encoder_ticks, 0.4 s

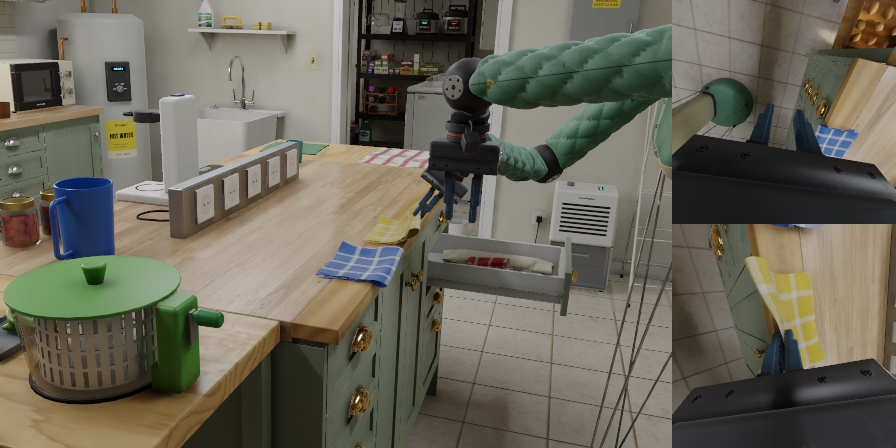R joints 41 23 -66 114 20 -82 -25, 682 100 970, 54 25 -80, 82 7 57, 4. L joints 74 95 -85 125 85 -80 -60, 509 575 1110, 0 0 -100, 100 0 0, 28. Torso joints 855. Base. Camera 348 1647 1400, 32 -90 -28, -94 -34 2
2510,2307,1292,3348,2277,1118,1760,4,2895,3133,1076,3470,3011,1136,1369,28,855,0,0,2048

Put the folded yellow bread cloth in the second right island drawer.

2536,2282,1347,3311,2477,1028,1741,0,2895,3133,1076,3471,3011,1136,1369,28,855,0,0,2048
